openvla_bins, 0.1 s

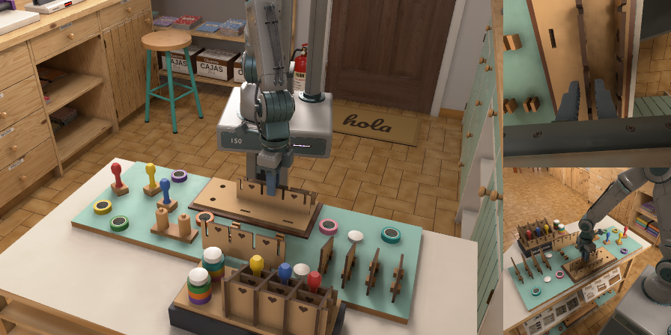R 53 50 1195, 0 84 55, 37 -51 78, 18. Base. Camera 1592, 0 -83 -55

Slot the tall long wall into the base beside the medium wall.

126 120 115 128 128 128 43 128 128 128
